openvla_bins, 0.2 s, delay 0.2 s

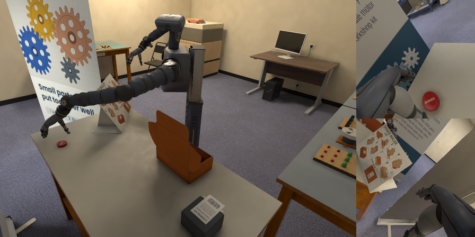R -360 -457 1764, -14 90 41, -78 15 -61, 96, tips 15 -12 123, 21 106 124, 4 106 126, -12 107 121, -28 101 104. L -685 82 1188, -2 87 49, 98 -8 18, 96, tips 15 11 123, 21 -105 124, 4 -105 126, -13 -106 122, -27 -100 104. Base. Camera 1559, 3 -87 -49

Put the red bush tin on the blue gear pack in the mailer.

128 128 128 128 128 128 255 128 128 128 128 128 128 128 128 128 128 128 128 128 128 128 128 128 128 128 128 128 255 128 128 128 128 128 128 128 128 128 128 128 128 128 128 128 128 128 128
